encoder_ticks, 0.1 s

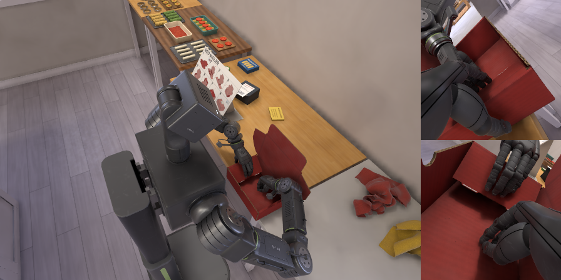R joints 42 29 -69 88 84 -56 -39, 414 1 834, -21 9 -97, 11 99 7, 0, tips 12 35 102, 19 41 105, 3 38 103, -10 39 100, -23 44 92. L joints 39 56 -70 113 85 -44 -46, 379 121 870, 1 -10 -100, -8 99 -10, 66, tips 13 -6 105, 18 -84 105, 3 -86 105, -10 -85 102, -23 -77 91. Torso joints 792. Base. Camera -66 -405 1884, 30 57 -77, 89 -46 1
2523,2374,1264,3054,3007,1416,1602,0,12,35,102,19,41,105,3,38,103,-10,39,100,-23,44,92,2496,2689,1249,3330,3021,1543,1530,66,13,-6,105,18,-84,105,3,-86,105,-10,-85,102,-23,-77,91,792,0,0,2048

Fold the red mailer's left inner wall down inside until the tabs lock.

2516,2372,1263,3035,3016,1414,1588,0,12,35,102,18,39,104,2,43,106,-11,43,102,-23,44,92,2507,2667,1245,3301,3025,1523,1515,61,13,-8,105,18,-80,106,3,-83,105,-10,-83,103,-23,-80,90,791,0,0,2048
